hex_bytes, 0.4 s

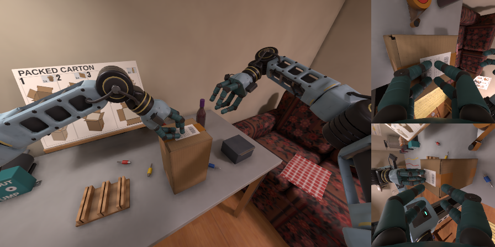R 119 200 401, -73 58 -36, 52 82 25, 30, tips 19 -23 131, 19 23 131, -19 23 131, -19 -23 131. L -29 257 327, 56 79 27, 71 -62 34, 3, tips 19 10 131, 19 -10 131, -19 -10 131, -19 9 131. Base. Head -10 35. Camera 530, 0 58 82, 100 0 0

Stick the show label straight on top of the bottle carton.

8007F6808800800800BB98008008008008008008008008008008008008058B2897800800800E13800800800800800800800800800800800800800800800800800
